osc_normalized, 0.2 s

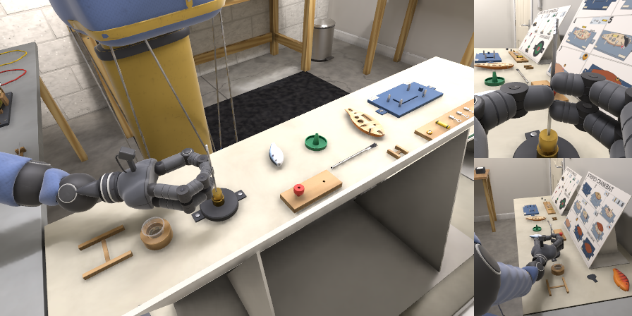R 543 -141 102, 50 86 2, 86 -50 0, 0, tips 0 -11 159, 15 8 161, -15 7 160. Base. Camera 913 -293 484, -65 37 -66, 57 82 -10

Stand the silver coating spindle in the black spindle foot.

[0.000, 0.000, 0.000, 0.000, 0.000, 0.000, 0.98, 0.000, -0.121, 0.102, 0.000, 0.128, 0.090, 0.000, 0.130, 0.089, 0.000, 0.000, 0.000]
